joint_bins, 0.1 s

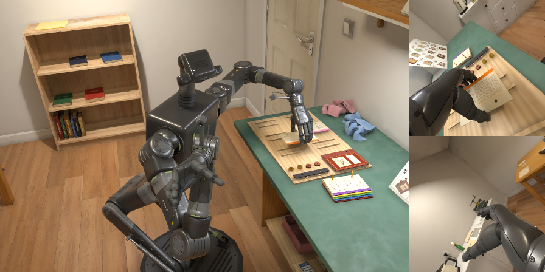R joints 61 33 -3 137 127 113 -84, 380 -479 391, 78 -62 4, -62 -78 0, 96, tips 15 -12 123, 21 106 124, 4 106 125, -13 107 122, -28 104 102. L joints 91 96 -79 119 109 -58 -30, 392 359 73, 2 0 -100, -66 75 -2, 89, tips 16 6 124, 21 -98 125, 4 -99 125, -12 -97 121, -27 -91 109. Torso joints 179. Base. Camera 758 -1066 955, -44 74 -51, 88 48 -6

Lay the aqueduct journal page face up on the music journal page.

128 128 128 128 128 128 128 255 128 128 128 128 128 128 128 128 128 128 128 128 128 128 128 127 112 130 121 122 128 137 197 128 128 128 128 128 128 128 128 128 128 128 128 128 128 128 128 128 128 128
